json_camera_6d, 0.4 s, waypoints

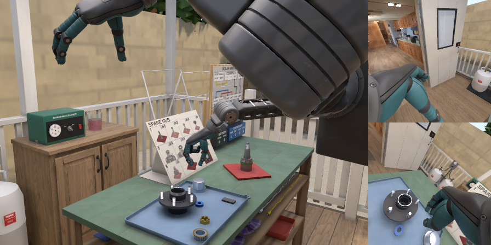R 45 150 1150, -1 98 21, -98 -5 19, 18, tips 15 31 125, 24 64 126, 6 64 125, -10 40 66. L -174 -131 579, -30 77 56, 85 -5 52, 96, tips 15 12 123, 21 -106 124, 4 -106 125, -13 -107 122. Base. Camera 1421, 2 -98 -21
{"right": {"position": [0.045, 0.150, 1.150], "rotation": [-0.196, 0.205, -0.959, -0.981, -0.051, 0.190], "gripper": 0.018, "thumb": [0.015, 0.031, 0.125], "index": [0.024, 0.064, 0.126], "middle": [0.006, 0.064, 0.125], "ring": [-0.010, 0.040, 0.066]}, "left": {"position": [-0.174, -0.131, 0.579], "rotation": [-0.431, -0.635, 0.640, 0.851, -0.052, 0.522], "gripper": 0.096, "thumb": [0.015, 0.012, 0.123], "index": [0.021, -0.106, 0.124], "middle": [0.004, -0.106, 0.125], "ring": [-0.013, -0.107, 0.122]}, "base": [0.000, 0.000, 0.000]}

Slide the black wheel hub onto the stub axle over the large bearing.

{"right": {"position": [-0.013, 0.202, 1.085], "rotation": [-0.276, 0.204, -0.939, -0.961, -0.070, 0.267], "gripper": 0.071, "thumb": [0.015, 0.004, 0.125], "index": [0.024, 0.090, 0.126], "middle": [0.006, 0.090, 0.125], "ring": [-0.010, 0.040, 0.066]}, "left": {"position": [-0.174, -0.131, 0.578], "rotation": [-0.431, -0.635, 0.640, 0.851, -0.052, 0.522], "gripper": 0.096, "thumb": [0.015, 0.012, 0.123], "index": [0.021, -0.106, 0.124], "middle": [0.004, -0.106, 0.125], "ring": [-0.013, -0.107, 0.122]}, "base": [0.000, 0.000, 0.000]}
